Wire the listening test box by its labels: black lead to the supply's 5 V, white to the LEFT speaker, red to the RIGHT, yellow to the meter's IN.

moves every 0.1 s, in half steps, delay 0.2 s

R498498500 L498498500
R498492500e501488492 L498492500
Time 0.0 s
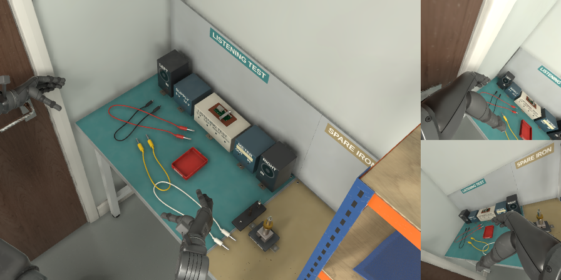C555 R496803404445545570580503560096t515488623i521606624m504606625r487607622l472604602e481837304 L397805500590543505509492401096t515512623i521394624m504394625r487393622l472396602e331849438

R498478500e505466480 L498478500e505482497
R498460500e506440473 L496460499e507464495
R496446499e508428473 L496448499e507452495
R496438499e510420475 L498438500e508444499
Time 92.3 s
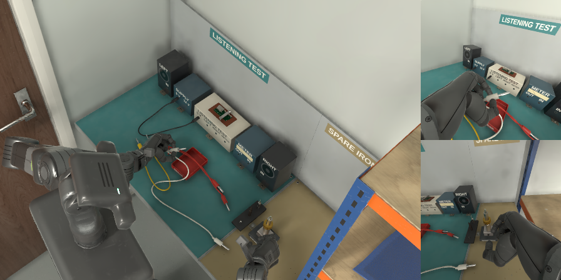C555 R550845397471577557589500545010t518529607i518565608m506543574r490540566l478539560e532821280 L488846480574565518512513402003t520468608i519445609m506455562r490457555l478458550e380817450

L531536563493458533500t500482489i505521485e620560507
L534540561492456531500t500480488i505522483e628550506
L540546562492456531500t501478486i506524481
L544554559492458529500
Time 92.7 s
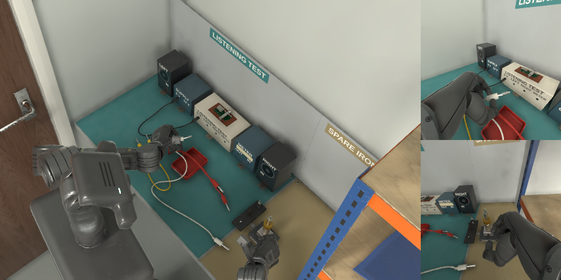C555 R550845397471577557589500545010t518529607i518565608m506543574r490540566l478539560e532821280 L492853493554578531534514407002t520468607i519445609m507455562r490457555l478458550e396826451

L545554551492462527500
L540550544495466521500
L532540533498474516500
L523530525498480512500
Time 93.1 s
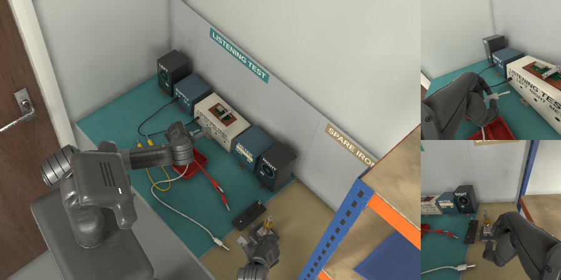C555 R550845397471577557589500545010t518529607i518565608m506543574r490540566l478539560e532821280 L499863505527589538556517419002t520467607i519446609m507455562r490457555l478458550e423833451

R498498500 L512514514
Lt500480488i505522483
L498500500500500500500t499484491i504519487m500499499
Lt499489494i503515490r500499499l500499499
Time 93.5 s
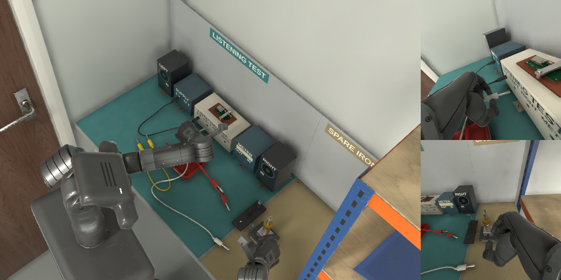C555 R550845397471577557589500545010t518529607i518565608m506543574r490540566l478539560e532821280 L504870510514591539565521427002t520467607i519446609m507455562r490457555l478458550e438832450

Lt499490495i503514491
Lm500500501l500500501
Lr500500501l500501501
R498500500 L498496498
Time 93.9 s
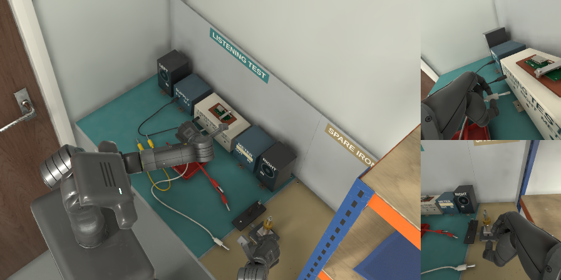C555 R550845397471577557589500545010t518529607i518565608m506543574r490540566l478539560e532821280 L503870510514591539565521427003t520468608i519446609m506454561r490456555l478457550e438832450

hold
hold
R500498500
hold
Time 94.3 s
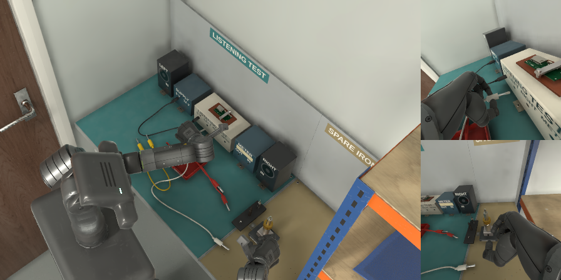C555 R550845397471577557589500545010t518529607i518565608m506543574r490540566l478539560e532821280 L503870510514591539565521427003t520468608i519446609m506454562r490456556l478458551e438832450

hold
L502498502500496500500
L503498505500492498500
L505498507502488498500
L505498507502486498500
L507498507502490498500
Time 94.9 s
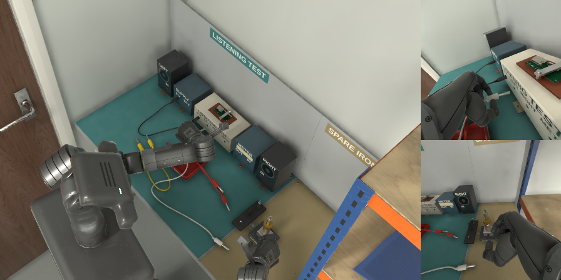C555 R550845397471577557589500545010t518529607i518565608m506543574r490540566l478539560e532821280 L504870510513591540568521429003t520468608i519446609m506454562r490456556l478458551e440832450

L507498507
L507498509
L509496509
L509498507
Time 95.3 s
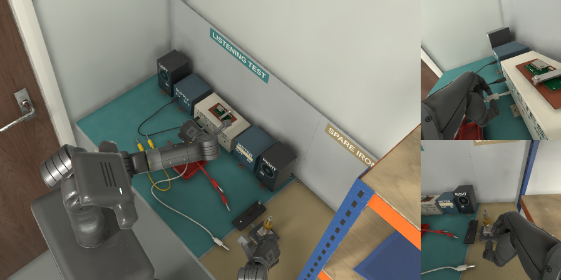C555 R550845397471577557589500545010t518529607i518565608m506543574r490540566l478539560e532821280 L505870512511590541572521434003t520468608i519446609m506454562r490456556l478458551e444831450

L509500507
L509498507
hold
hold
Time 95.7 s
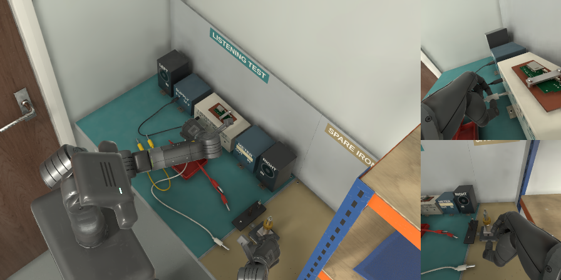C555 R550845397471577557589500545010t518529607i518565608m506543574r490540566l478539560e532821280 L507870513511590541572521434003t520468608i519446609m506454562r490456556l478458551e445830450

hold
hold
L511498510
L521496519
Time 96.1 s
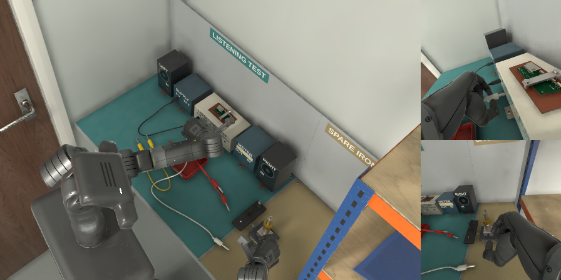C555 R550845397471577557589500545010t518529607i518565608m506543574r490540566l478539560e532821280 L508870514511590541572521434003t520468608i519446609m506454562r490456556l478458551e446830450

L527494520
L524494516t500487493i504516489l501500500
L522496513t501485491i504518486
L518496513500500498500t502483490i505520485
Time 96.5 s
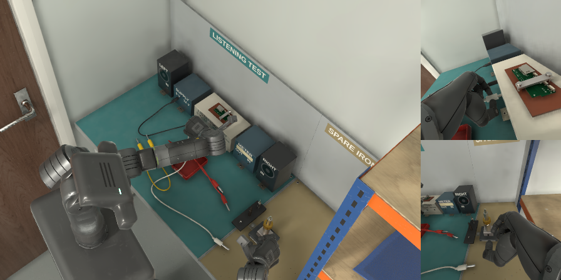C555 R550845397471577557589500545010t518529607i518565608m506543574r490540566l478539560e532821280 L510869516511590541572522434003t518468608i519446609m506454562r490456556l478458551e450828451

L515494508t502481488i505521483
L511494506t503479487i506523481
Lt504478486
hold
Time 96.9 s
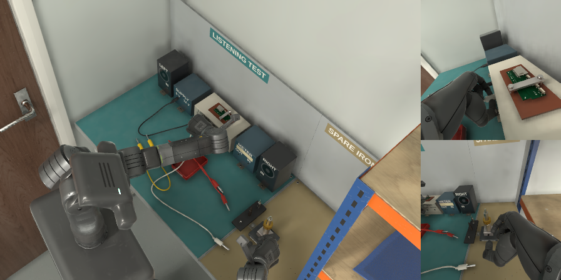C555 R550845397471577557589500545010t518529607i518565608m506543574r490540566l478539560e532821280 L512870518511590541572521434003t518468608i519446608m506454562r490456556l478458551e453827451

hold
hold
L508496503
L502496500e495498507
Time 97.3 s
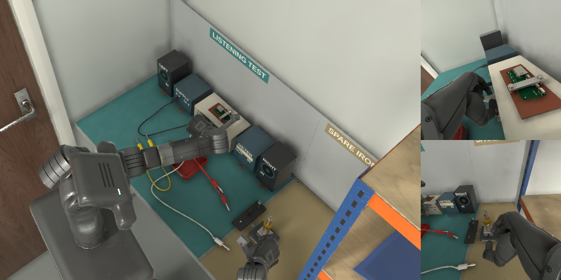C555 R550845397471577557589500545010t518529607i518565608m506543574r490540566l478539560e532821280 L512870518511590541572521434002t518467607i519446608m506454562r490456556l478458551e453827451

L498498498
L495500495
L495500495
Lt502480488i506522482
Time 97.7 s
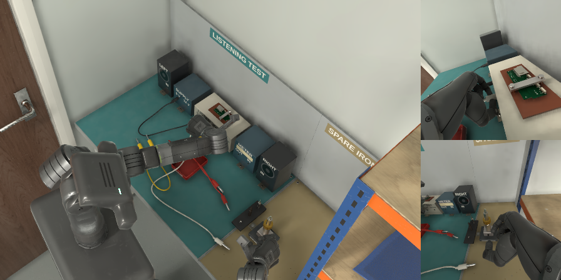C555 R550845397471577557589500545010t518529607i518565608m506543574r490540566l478539560e532821280 L512870518512590542572521434002t519467607i519446608m506454562r490456556l478458551e452827452

Lt501484491i505519486
Lt501481490i505521484
Lt502479488i506523482
Lt502478486i506523480
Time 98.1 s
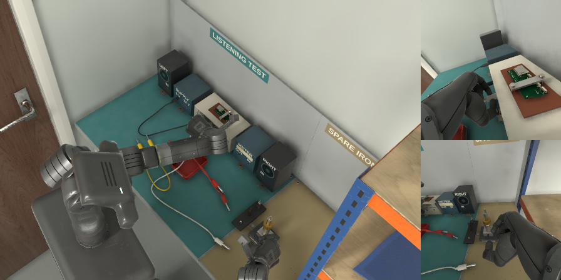C555 R551845397471577557589500545010t518529607i518565608m506543574r490540566l478539560e532821280 L512870518512590541572521434003t520468608i519446608m506454562r490456556l478458551e451827452

Lt501486493i504516490
L498498498t500497499i501503499
L498498500t500501500i500499500
Lt500502500
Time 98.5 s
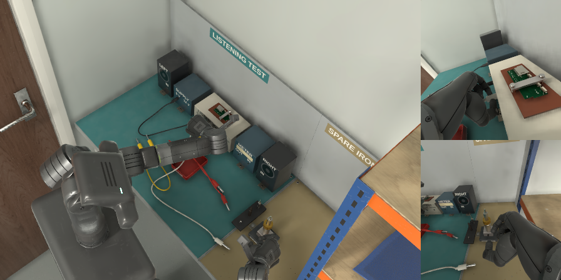C555 R551845397471577557589500545010t518529607i518565608m506543574r490540566l478539560e532821280 L512870518512590541572521434003t520468608i519446608m506454562r490456556l478458551e451827451

Lt500502500i500499499
Lt500503500i500498499
Lt499507500i499490499m500501503r500502502l500501502
R498498500 Lt498506498m500501506r500501503l500501503
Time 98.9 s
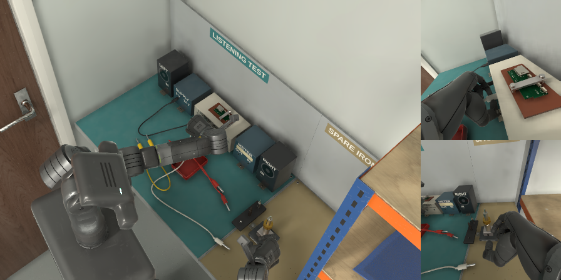C555 R550845397471577557589500545010t518529607i518565608m506543574r490540566l478539560e532821280 L512870518512590541572521434006t520470608i519444609m506454562r490456556l478458551e451827451

Lt498502498i499494499r500502507l501503504
Lt498497499i499499500m500500506r500501504l501501505
R497486506500498500500 L495484491500502500500t499495500m500500505
R494466515500494500500 L487468480500504500500m500501505r500500502l500500503
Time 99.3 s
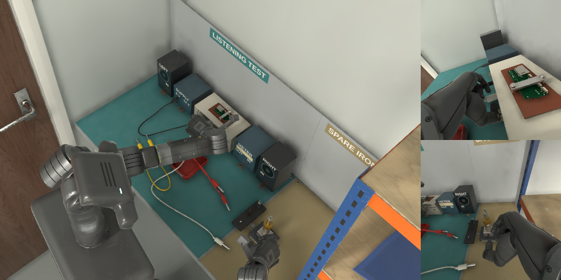C555 R550845397471577557589500545010t518529607i518565608m506543574r490540566l478539560e532821280 L512870518512590541572521434016t518476607i518434608m506456567r490458559l478460554e451827451

R492446525500490500500 L484460459498512500500
R490436529500488500500 L485464435496522497500l500500502
R492438527500490500500 L493478410494534497500m500500501r500500502
R493448523500492498500 L499492397495542495500e425526485
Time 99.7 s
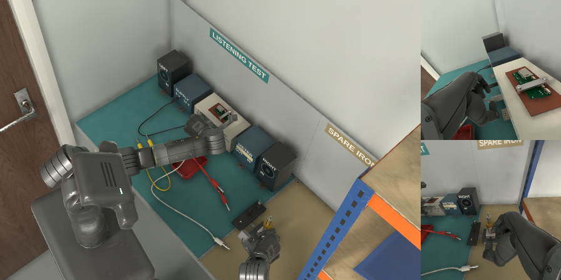C555 R550840399469577556588500548010t518529607i518565608m506543574r490540566l478539560e535820283 L510865514513590541570521431011t517472607i517435608m506456573r490459563l479461558e447829452

R494468513 L504504389493548495500e427520486
R495484505 L506506390493550495500r500501501
L506506390493550495500
L506506390493550495500
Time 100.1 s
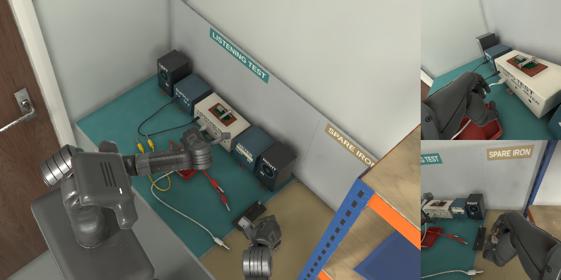C555 R548830404466577554585500553010t518529607i518565608m506543574r490540566l478539560e540818289 L510863495525591532550516415011t517471607i517435608m507457574r490459565l478460559e432834449

L508506390491550495500e447504492
L508506390491550495500e454500497
L507506392493548495500e458498498
L508506390493548495500e464496497
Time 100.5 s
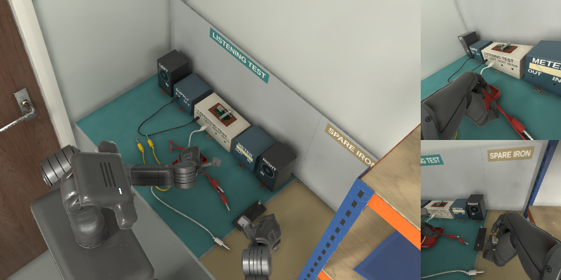C555 R548830404466577554585500553010t518529607i518565608m506543574r490540566l478539560e540818289 L512865470538592514515510402011t517471607i517435608m507457574r490460566l478460559e419836446

L510506390493550495500
L510508390491550495500
L507508392491550495500
L509506392493550495500e487496504
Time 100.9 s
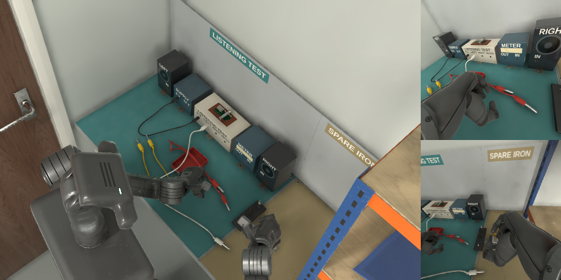C555 R548830404466577554585500553010t518529607i518565608m506543574r490540566l478539560e540818289 L514866450542591499486506401011t517471607i517435608m507457574r490460566l478460559e414835445

L508506400493546495500e495496505
L508506414494540497500e501498504
L506504430494532497500e502500502
L506502446496524497500e504500503
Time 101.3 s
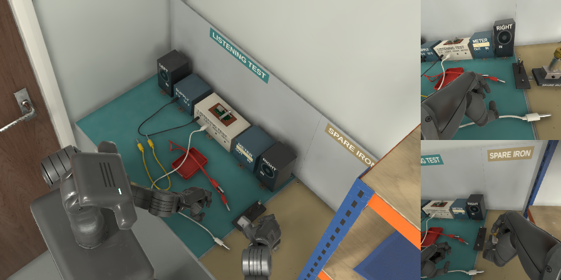C555 R548830404466577554585500553010t518529607i518565608m506543574r490540566l478539560e540818289 L515867429542589481455502411011t517471607i517435608m507457574r490460566l478460559e411835445

L503500466496516497500
hold
hold
hold
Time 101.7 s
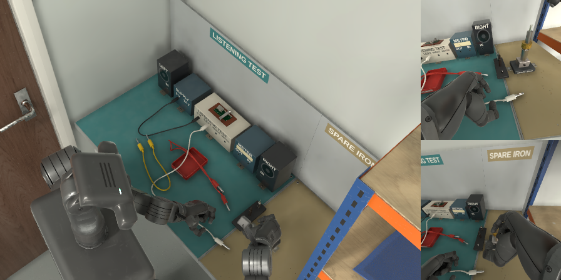C555 R548830404466577554585500553010t518529607i518565608m506543574r490540566l478539560e540818289 L516868417539588471440500420011t517471607i517435608m507457574r490460566l478460559e411835445

hold
hold
L502500502
hold
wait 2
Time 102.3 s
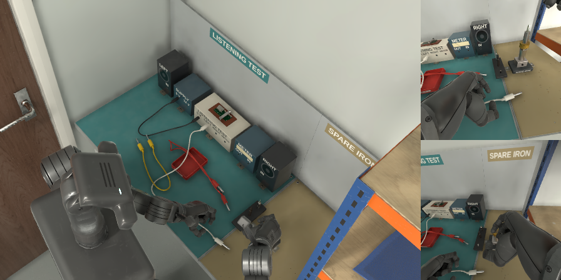C555 R548830404466577554585500553010t518529607i518565608m506543574r490540566l478539560e540818289 L516868417539587470439500421011t517471607i517435608m507457574r490460566l478460559e411835446

L507506493502500502500
L516512486503500505500
L527520480505500507500
L531522478505498509500
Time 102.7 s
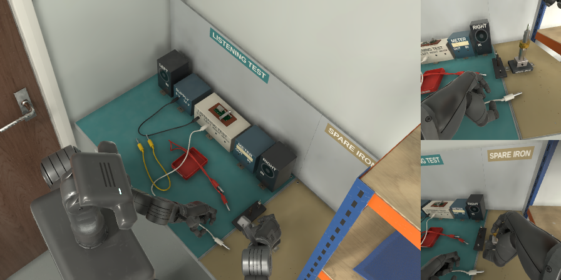C555 R548830404466577554585500553010t518529607i518565608m506543574r490540566l478539560e540818289 L517869416538588471439500421011t517471607i517435608m507457574r490460566l478460559e412835445

L532526476505498509500
L525528479505500507500
L518528486
L511522492502500502500
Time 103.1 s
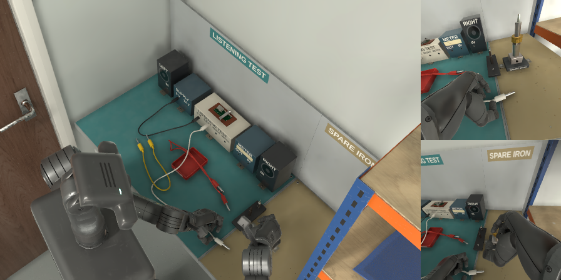C555 R548830404466577554585500553010t518529607i518565608m506543574r490540566l478539560e540818289 L523874412533591474440499420011t517471607i517435608m507457574r490460566l478460559e420839440

L507516495
L505510497
L502506500
hold
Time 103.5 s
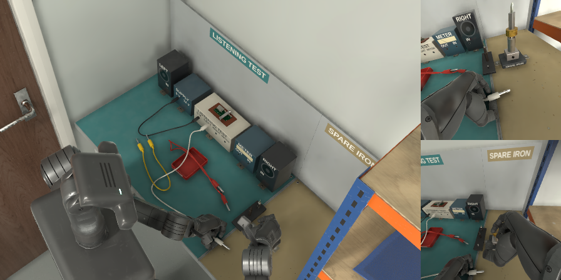C555 R548830404466577554585500553010t518529607i518565608m506543574r490540566l478539560e540818289 L525879410532592475440500420011t517471607i517435608m507457574r490460566l478460559e423840436

hold
Lt500495500i501505500
hold
Li501505500
Li501505500
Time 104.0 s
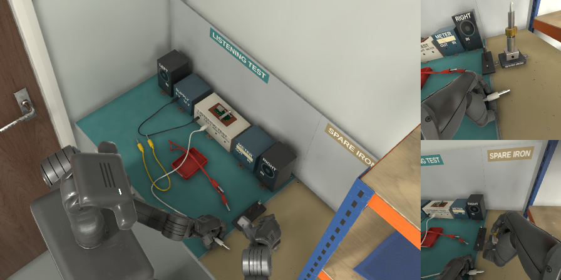C555 R548830404466577554585500553010t518529607i518565608m506543574r490540566l478539560e540818289 L525879410532591475440500420008t518470607i518437608m507457574r490460566l478460559e423840436

L498502502i500505500
Lt500501500i500501500
Lt501494496i501507495m500500499r500500499l500500499
Lt502485491i503514490m500500497r500500497l500500497
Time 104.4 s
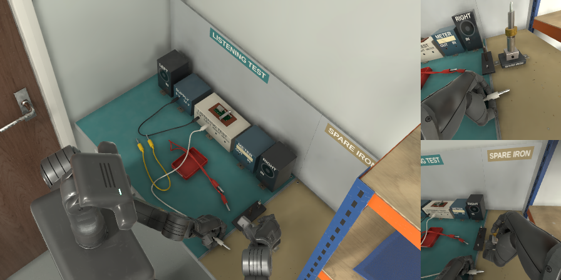C555 R548830404466577554585500553010t518529607i518565608m506543574r490540566l478539560e540818289 L525879410532591475440500420004t518468607i518442608m507457574r490460566l478460559e423840436

Lt502479487i504519486l501500497
Lt501485492i503514492m500500497r500500497
L500500500t501488494i502512494m500500497r500500497l501499498
L500502500t501492497i502509497m500500497l501499498
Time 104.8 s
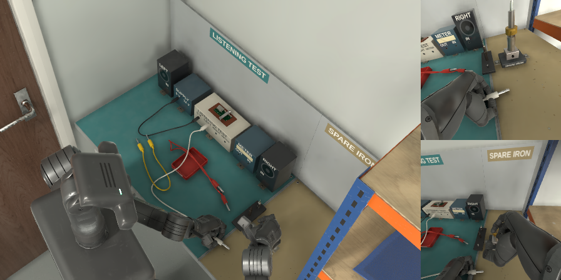C555 R548830404466577554585500553010t518529607i518565608m506543574r490540566l478539560e540818289 L525879410532592475440500420001t518465605i519443606m507456571r491460563l479460556e423840436

Lt501491496i501510495m500500497r500500497l500500498
Lt501488494i499513493m500500497r499500497l500500498
Lt502486492i501515491m500500497l500500498
Lt502484491i502516490m500500497r500499498l500499498
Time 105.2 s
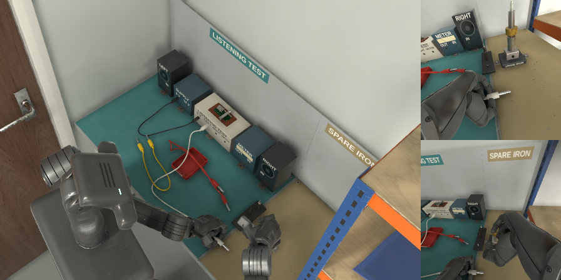C555 R548830404466577554585500553010t518529607i518565608m506543574r490540566l478539560e540818289 L525879410532591475440500420001t518465605i520443607m507456568r491460560l479460554e423840436

Lt503482489i503518488m500500497r500499498l500499498
Lt503480488i504519487m500499498
Lr500499499l500499499
L500496502m500499499
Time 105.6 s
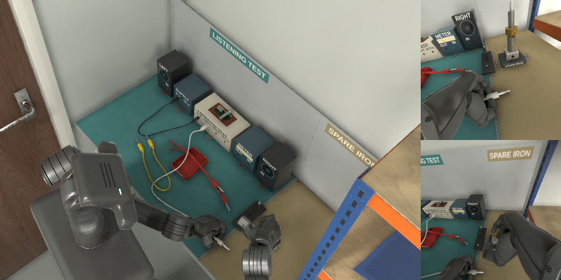C555 R548830404466577554585500553010t518529607i518565608m506543574r490540566l478539560e540818289 L525879410532591475440500420001t518465605i519443607m507456564r490459557l478459552e423840436

L495480503r500498499
L492460511502498502500
L482440526503494508500t502484491i503516490
L470430542504492515500t502488493i503513493m500499498r499499499l500500499
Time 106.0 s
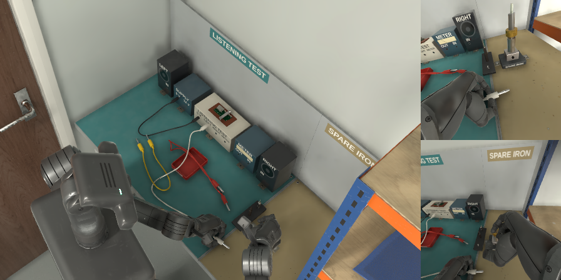C555 R548830404466577554585500553010t518529607i518565608m506543574r490540566l478539560e540818289 L525876411532592476440500420001t518465605i519443607m507455563r490457556l478458551e423840437

L457428559505488519500t501492496i501509496m500499499e507484535
L452428570505486521500t502489494i503511494
L446434579501480520500t502487493i503513492
L442444583493476517500t502485491i502516490m500501501
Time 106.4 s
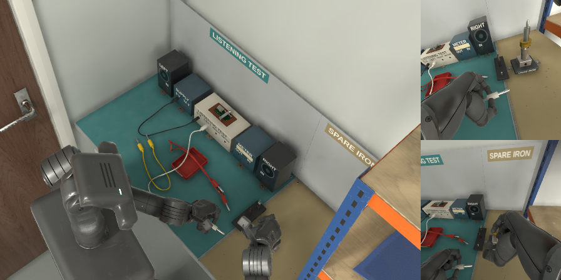C555 R548830404466577554585500553010t518529607i518565608m506543574r490540566l478539560e540818289 L517862421523595481446496416002t518465606i520443608m507454561r490457555l478458550e424837442

L439458588484470514500t503482490i499517489l500500501
L436470594475466508500t504481488i503519487r500500501e449476535
L434482594469462506500t503480487e435474531
L434488594465460501500t503483490i504516490l501500500
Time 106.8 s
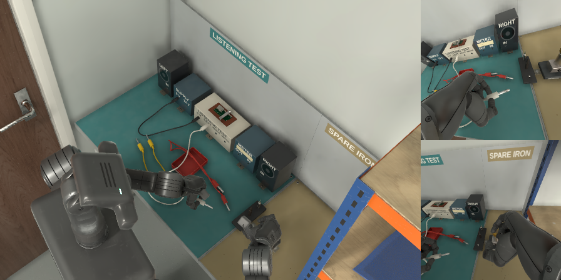C555 R548830404466577554585500553010t518529607i518565608m506543574r490540566l478539560e540818289 L507854435518596477461486409001t518465606i519443607m507455562r490457555l478458550e421835447

L434492592464458499500t502488494i503512493m500499499r500499499l501500499
L432494593466458499500t501492496i502509495
L428498591470458500500r500500499
L425500588476458499500
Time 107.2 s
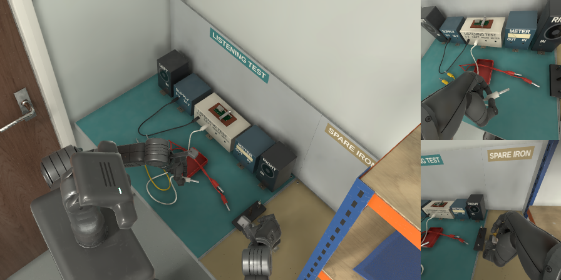C555 R548830404466577554585500553010t518529607i518565608m506543574r490540566l478539560e540818289 L494852453526588461486463408002t519465606i518443607m507455562r490456556l478458550e407830451

L420502581484460500500
L414504577492462501500
L411508570502462502500t501490495i501510494m500501501r500500501l500500501
L408512564510464503500t501491496i501509495
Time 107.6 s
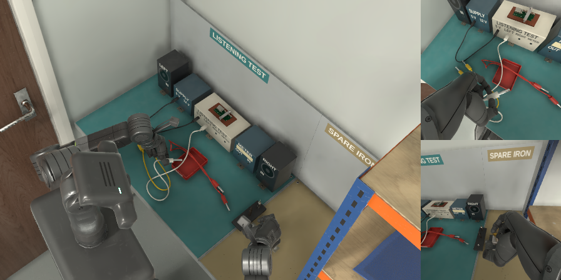C555 R548830404466577554585500553010t518529607i518565608m506543574r490540566l478539560e540818289 L480852469538582456510450414002t518466606i519443608m507454561r490457555l478458550e394826450

L407514559515466506500t501489494i502511494
L405516555519466507500t502486492i503513492
L406518553521466507500t501484491i503515491e449488450
L407518553521468507500t502482490i504517489e455488449
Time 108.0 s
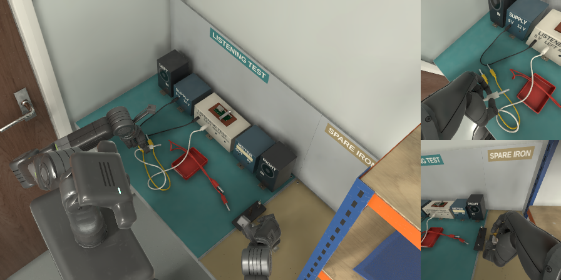C555 R548830404466577554585500553010t518529607i518565608m506543574r490540566l478539560e540818289 L462854483545585471532455417002t518466606i519443607m507455562r490457556l478458551e381823443

L409518556521468507500t502480488i504518487e464492452
L413518560521466507500t503480487i505519486e478498458
L427520570521466509500t502482489i504518488e495506479
L450520584523466509500t503480488i505519487e518514505
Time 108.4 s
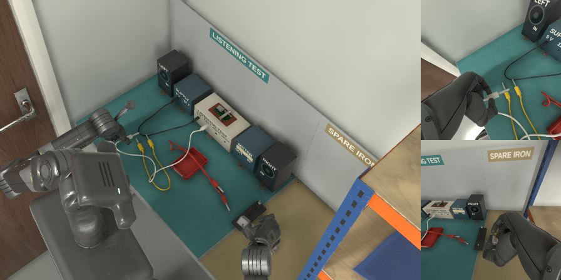C555 R548830404466577554585499553010t518529607i518565608m506543574r490540566l478539560e540818289 L443858495545589494552468421001t518465606i519443607m507455562r490457556l478458551e372821433

L482520596523468511500e542520534
R504500501 L512520603521470511500e561524557
L536516604519476511500
L550516600513482510500
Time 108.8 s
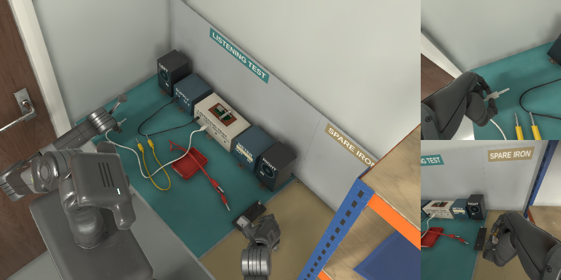C555 R548830404467577554585499553010t518529607i518565608m506543574r490540566l478539560e540818289 L435863515537591519572484432001t518465606i519443607m507455562r490457556l478458551e377824435

L561514596
L570514591502500502500
L577514586494510497500e583488570
L579514580491516495500e581480568
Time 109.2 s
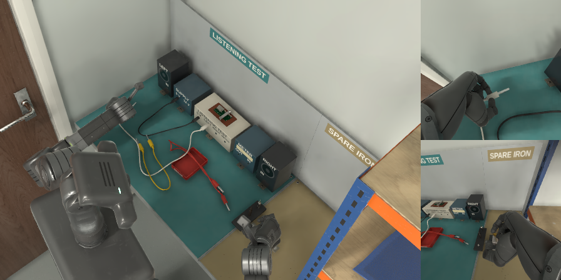C555 R548830404466577554585500553010t518529607i518565608m506543574r490540566l478539560e540818289 L443866532532591526578491438001t518465606i519443607m507455562r490457556l478458551e390827446

L575510571489518492500e574476561
L566510558489518492500
L554504544489516494500
L542502532493512495500
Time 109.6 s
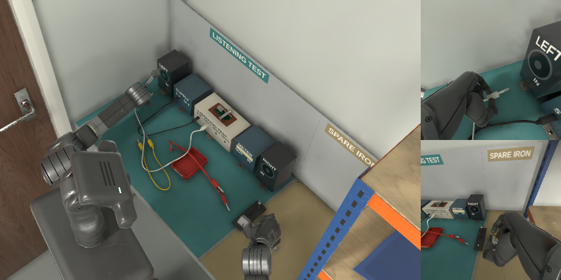C555 R548830404466577554585500553010t518529607i518565608m506543574r490540566l478539560e540818289 L458870547537591517571484431001t518465606i519443607m507455562r490457556l478458551e406824459

L524500518496508497500
Lt502482489i504518488
Lt501486492i503515491m500499499r500500499l500500499
Lt500490495i502511494r500499498
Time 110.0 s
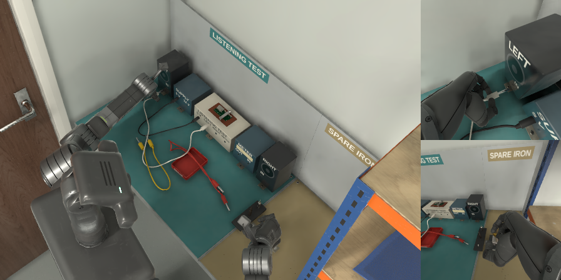C555 R548830404466577554585500553010t518529607i518565608m506543574r490540566l478539560e540818289 L465871553540591510565479427001t518465606i519443607m507455562r490457556l478458551e415821465

Lt501492496i502509495r500500499
Lt501492496l501500500
Lm500501501
L501496496
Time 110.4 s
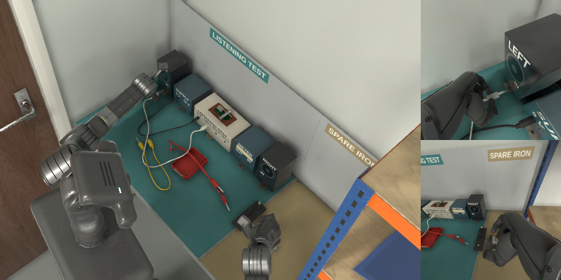C555 R548830404466577554585500553010t518529607i518565608m506543574r490540566l478539560e540818289 L465871553540591510565479427002t518466606i519443608m507454562r490456555l477458550e415821465

hold
L501496496
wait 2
L502496498498498500500
L506494501498494502500
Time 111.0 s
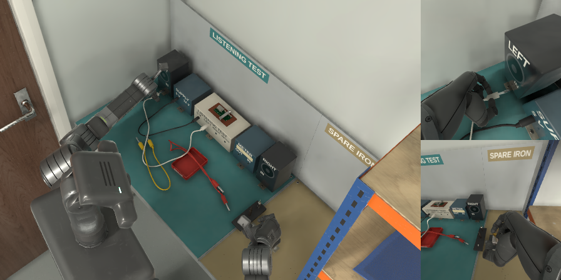C555 R548830404466577554585500553010t518529607i518565608m506543574r490540566l478539560e540818289 L465871553540591510565479427002t518466606i520443608m507455562r490457555l478458550e415821465

L510490503495490503500
L511490506497492506500
L511492506
L511496506
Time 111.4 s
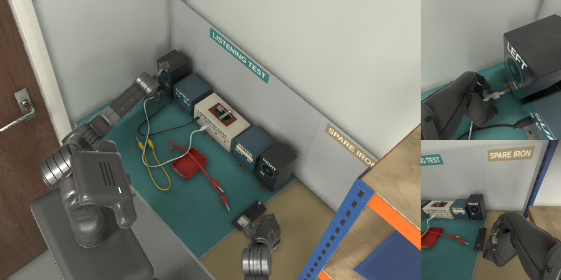C555 R548830404466577554585500553010t518529607i518565608m506543574r490540566l478539560e540818289 L466870553539592510568479430002t518466606i520443608m507455562r490457555l478458550e418820466

L509498505
L509496507
L509496505
L509496505
